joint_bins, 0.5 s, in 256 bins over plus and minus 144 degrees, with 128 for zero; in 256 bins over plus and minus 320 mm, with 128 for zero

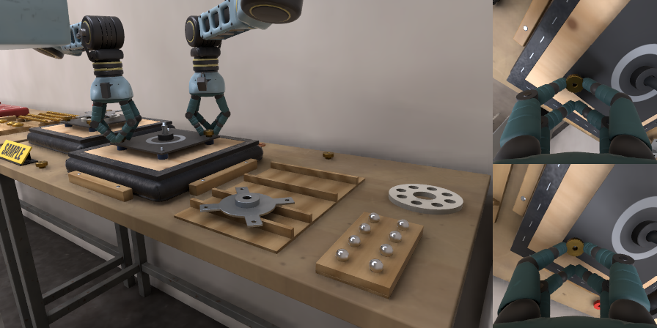R joints 72 32 -91 100 73 -83 -56, 440 -86 85, 0 0 -100, -59 81 0, 18, tips 19 -17 130, 19 18 131, -19 5 127, -19 -5 127. L joints 64 28 -95 128 -119 91 52, 268 36 85, 1 0 -100, 66 -75 0, 18, tips 19 16 130, 19 -17 131, -19 -5 127, -19 5 127. Torso joints 741. Base. Camera -182 -669 255, 76 58 -30, 60 -80 -3

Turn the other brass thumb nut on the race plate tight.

124 131 132 130 126 126 176 8 128 128 128 128 128 128 128 128 128 128 128 128 135 131 122 131 130 122 82 6 128 128 128 128 128 128 128 128 128 128 128 128 128 128 128 128
